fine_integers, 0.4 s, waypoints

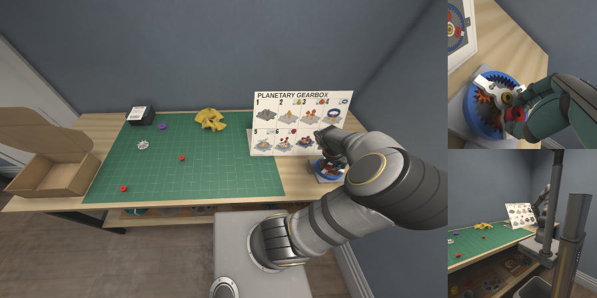R 324 -306 64, 1 1 -100, -19 -98 -1, 19, tips 13 23 104, 20 55 106, 5 55 105. Base. Camera 14 155 616, 61 -2 -79, -4 -100 0
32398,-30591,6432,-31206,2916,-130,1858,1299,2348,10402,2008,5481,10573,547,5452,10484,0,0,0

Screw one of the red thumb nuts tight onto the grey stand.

32490,-30622,6426,-25919,17725,-111,380,1530,3378,10127,1896,4827,10405,521,4913,10387,3,4,-1
